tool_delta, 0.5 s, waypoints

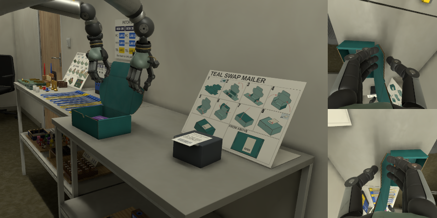R -81 173 1112, -2 98 18, -74 11 -66, 19, tips 0 -19 144, 23 19 146, 0 17 147, -23 18 147. L -285 173 1340, 17 99 -3, 73 -10 67, 19, tips 0 19 145, 23 -17 147, 0 -17 147, -23 -17 147. Base. Camera 367, 1 22 97, 100 -4 0

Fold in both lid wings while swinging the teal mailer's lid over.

R499504514499500500489t500506501i500495500m500494500r500494500 L499496514501500500488t500493500i500507500m500507500r500507500 B500500500
